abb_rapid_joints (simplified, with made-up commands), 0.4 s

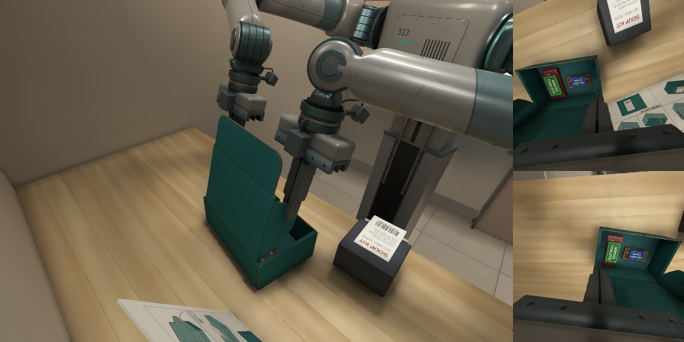R joints 106 21 -114 92 -88 67 70, 695 -82 1064, 23 0 -97, -1 100 0, 2. L joints 85 30 -82 96 -106 91 65, 693 142 1066, 23 0 -97, -1 100 0, 2. Torso joints 795. Base. Camera 947 399 1405, -47 -67 -57, -83 56 2
T_ROB_R: MoveAbsJ [106.5,20.9,-113.9,92.2,-87.9,66.9,69.6], v10, fine, tool0;
T_ROB_R: g_MoveTo 2.0;
T_ROB_L: MoveAbsJ [85.4,30.5,-81.5,95.6,-105.8,90.8,64.7], v10, fine, tool0;
T_ROB_L: g_MoveTo 2.0;
Set_torso [794.7];
Set_base [0.0,0.0,0.0];

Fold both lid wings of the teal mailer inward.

T_ROB_R: MoveAbsJ [106.7,22.6,-120.5,112.2,-119.0,63.7,101.0], v200, fine, tool0;
T_ROB_R: g_MoveTo 0.1;
T_ROB_L: MoveAbsJ [80.4,35.7,-85.9,115.7,-128.9,86.8,81.8], v300, fine, tool0;
T_ROB_L: g_MoveTo 0.0;
Set_torso [793.8];
Set_base [-0.1,-0.1,0.0];
